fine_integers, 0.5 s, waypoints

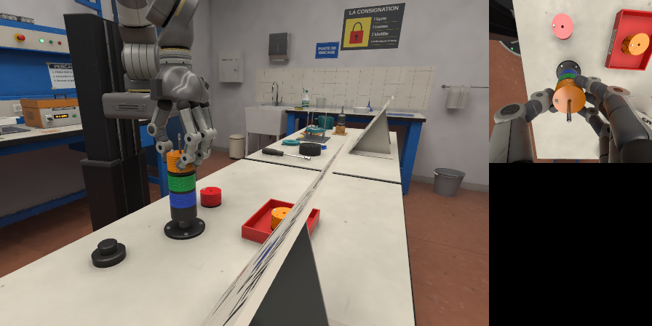R 355 -369 1044, 2 -2 -100, 96 -27 2, 53, tips 0 -41 176, 30 15 179, 0 35 178, -30 21 178. Base. Camera 589 -864 1191, -19 94 -29, 98 20 1
35465,-36945,104438,24837,18781,41,5252,0,-4070,17556,3034,1468,17876,0,3511,17750,-3034,2143,17788,0,0,0

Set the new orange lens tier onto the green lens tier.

35397,-36900,103959,24797,18763,42,5663,0,-4365,17575,3034,1718,17888,0,3764,17752,-3034,2384,17784,1,-3,-4
